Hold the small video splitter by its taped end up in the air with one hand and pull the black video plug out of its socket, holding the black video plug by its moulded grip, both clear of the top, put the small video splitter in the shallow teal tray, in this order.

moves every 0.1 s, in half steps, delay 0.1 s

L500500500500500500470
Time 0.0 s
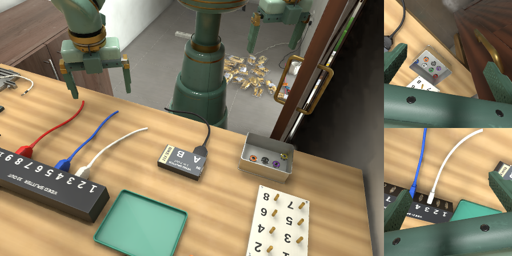C547 R458602370500600500597500524110e421535431 L563585401500600499597500523110e607554454

R508500497498496499500 L491500496496502500500
R521500494495488496500 L478500487491504500500e490496493
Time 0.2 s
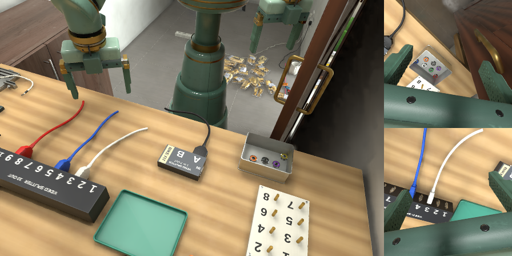C547 R458603370500600499597500525110e421535431 L562585400500600498597501523080e606554454

R536502491492480494500 L460502476487508500500e478498491
R547508485489474490500 L447506467480512499500e459506498
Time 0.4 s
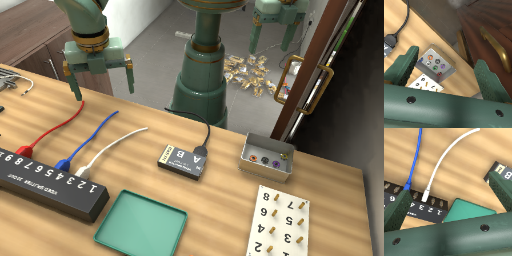C547 R462603369503600497595499532110e422536431 L558585398500600493598501520080e604554453

R554514484489470490500 L439512466476514499500
R552518485489470490500 L440516464476514499500
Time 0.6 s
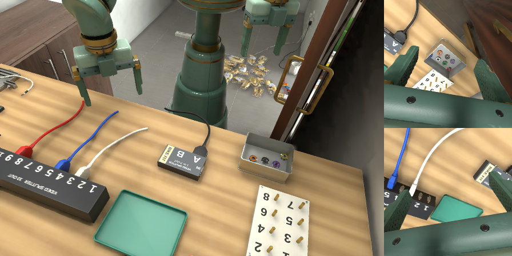C547 R468605367507600493590496543110e425538430 L551587394500599485599502515080e598554453

R552522485487470489500 L443520466475514501500e465508503
R552526485487470489500 L443524466475514501500e470508503
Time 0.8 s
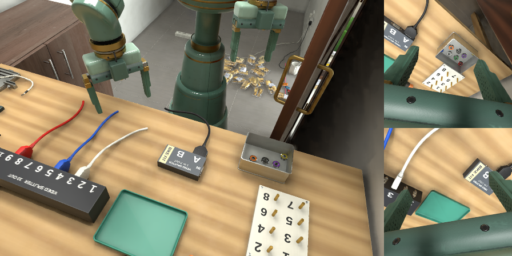C547 R474607365512599490584495553110e427540430 L545589390499597476600503509080e594555453

R549530486487472489500 L444528468475514501500
R546536487487472489500 L448530470475514501500
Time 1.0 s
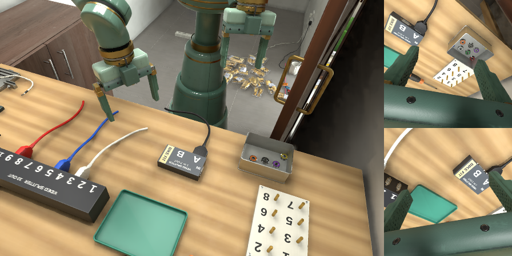C547 R479611363517598487578494563110e430543430 L539592386498595468600504504080e591555453

R544540488487470489500 L450534471475514501500
R543544490487470489500 L454540471475514501500
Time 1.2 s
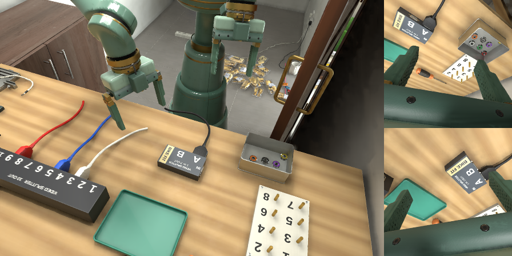C547 R484615362523596486570494572110e434546430 L533596382496591460600503498080e589555453

R538546490487470489500 L459544475475514501500
R535550493487470489500 L461546479475514501500
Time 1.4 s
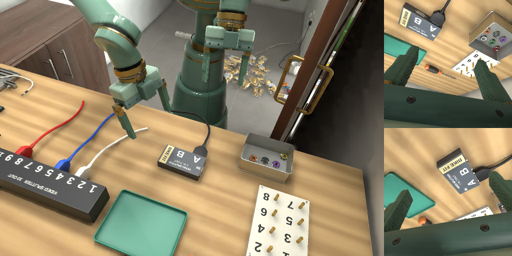C547 R489621361528595484560495580110e437549430 L528601379494587452600503493080e587555453

R530554493487470489500 L467548481475514501500
R528558494487470489500 L470552483475514501500
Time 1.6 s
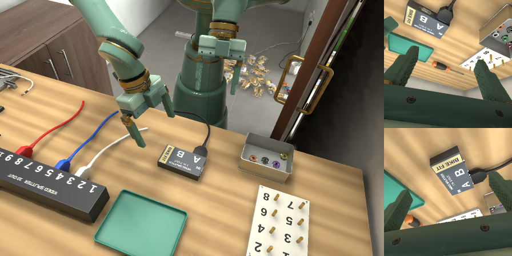C547 R492627360534593484550496586110e442552430 L525607377491583444599502487080e586556453

R520552496489476490500 L478548487479512501500
R512540497490482493500 L487536491484510501500
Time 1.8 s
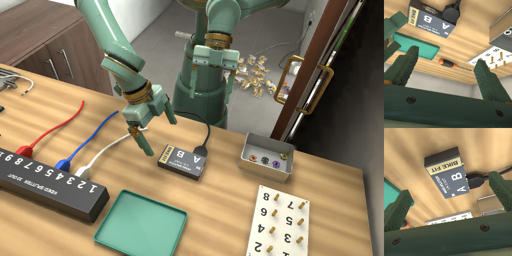C547 R495633360539591484541498591110e447554429 L522612375489578439598501483080e584556454

R507524499493488496500 L493522496491506500500
hold
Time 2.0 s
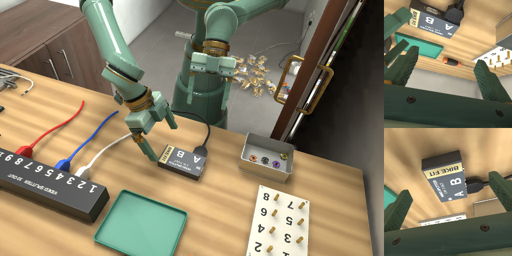C547 R496636359542589484536500593110e449555429 L521615374487576436598500480080e583556454

L499502502
hold
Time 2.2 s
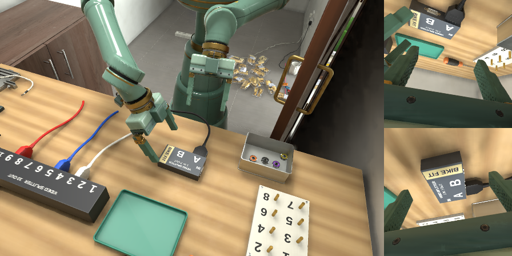C547 R495636359542589484536500593110e449555429 L521615375487576436598500480080e583556454

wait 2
R500498500
Re494504499 Le507504495
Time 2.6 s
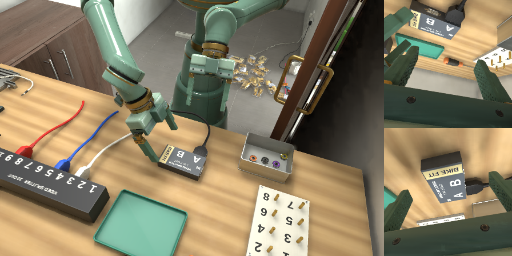C547 R495636359542589483536500593110e449555429 L521615375487576436598500480080e583556454

L500498500
Re488512501 Le508514497
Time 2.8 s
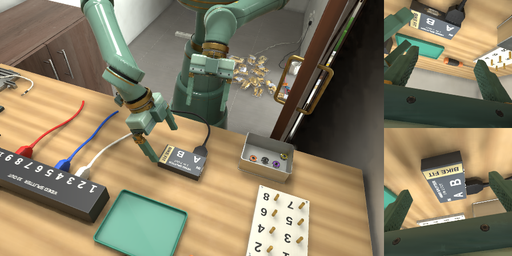C547 R495636359542589483536500593110e448556429 L521615375487576436598500480080e584557454

Re484516501 Le510520498
Re482518500 Le511524496
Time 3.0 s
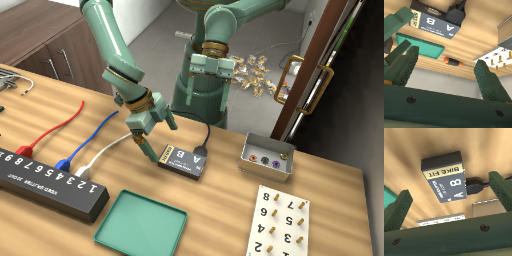C547 R495636359541590483536500593110e447558429 L521615375487576436598500480080e584559453

Re482518500 Le511524496
Re482520500 L500498500e509528495
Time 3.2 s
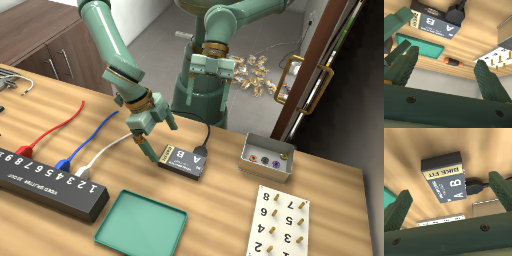C547 R495636359541589483536501593110e445560430 L521615375487576436598500480080e585562453

Re480522499 Le509530495
Re480522499 Le509532495
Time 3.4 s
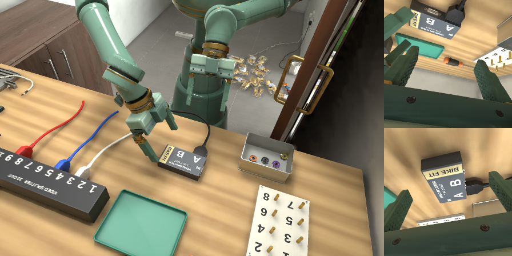C547 R495636359541590483537501593110e442562429 L521615375487576436598500480080e586565452

Re479524498 Le509534495
Re479526497 L500498500e508536493
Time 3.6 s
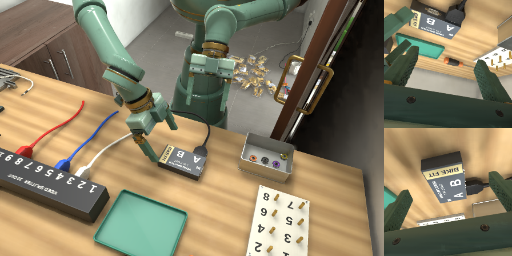C547 R495636359541589483537501593110e440565429 L521615375487576436598500480080e587569452

Re479528497 Le508538493
Re479528497 Le505538494
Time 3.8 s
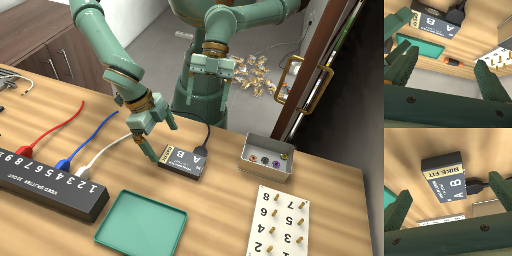C547 R495636359541589483537501593110e438568429 L521615375487576436598500480080e588573451

R499498502501500498500e480526495 Le504538493
Re482524496 Le502538492
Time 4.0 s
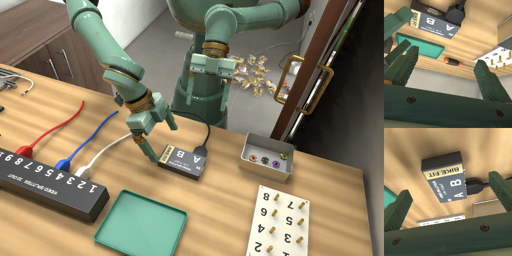C547 R495636359541589483537501593110e435571429 L521615375487576436598500480080e589577450

Re483526494 Le502538492
Re484526492 Le500538491
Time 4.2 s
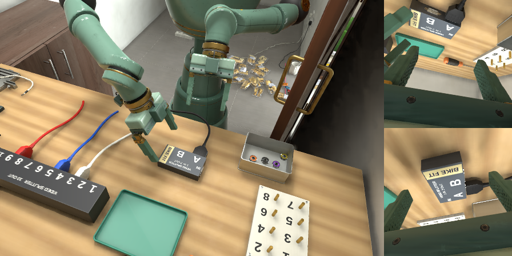C547 R495636359542589483537500593110e433574428 L521615375487576436598500480080e589582449

Re486526493 Le498538490
Re487524491 Le498538490
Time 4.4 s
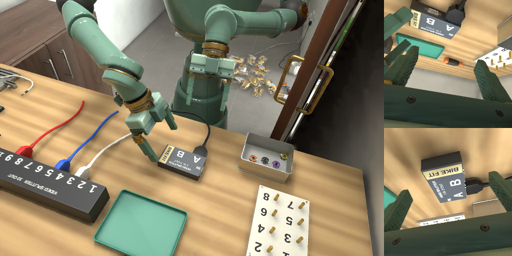C547 R495636359542589483537500593110e431577427 L521615375487576436598500480080e589586448

Re487524491 L498498499e496538489
Re487526491 Le496538489
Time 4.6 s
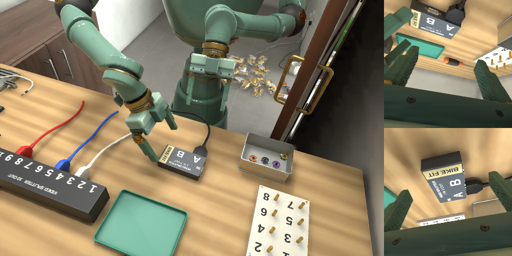C547 R495636359542589483537500593110e430579426 L521615375487576436598500480080e588590447

Re487524489 Le494538490
Re487524489 Le494538490
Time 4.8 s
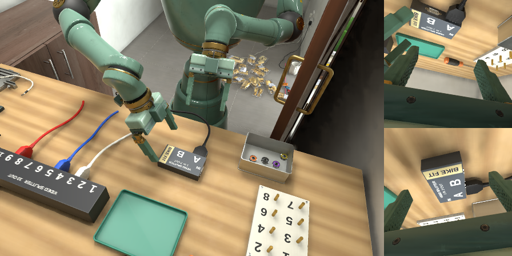C547 R495636359542589483537500593110e428582426 L521615375487576436598500480080e588594446

Re489524490 Le492538489
Re489524490 Le492538489
